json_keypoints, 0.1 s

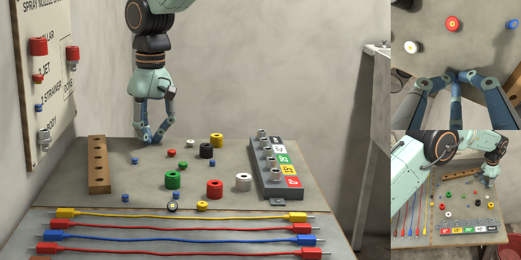R 522 -367 16, 0 1 -100, 98 21 0, 8, tips 0 -10 147, 12 7 147, -11 7 147. Camera 229 575 373, 19 -92 -33, -98 -21 2
{"arm": {"points": [522.3, -367.4, 135.9, 508.3, -369.6, 15.9, 535.9, -363.8, 15.9], "thumb": [0.0, -9.6, 147.5], "index": [11.5, 6.9, 147.2], "middle": [-11.3, 6.9, 147.0]}}

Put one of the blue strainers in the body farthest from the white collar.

{"arm": {"points": [522.3, -367.4, 136.9, 512.3, -368.7, 16.9, 531.9, -364.6, 16.9], "thumb": [0.0, -5.6, 144.5], "index": [7.5, 3.9, 144.2], "middle": [-7.2, 3.9, 144.0]}}
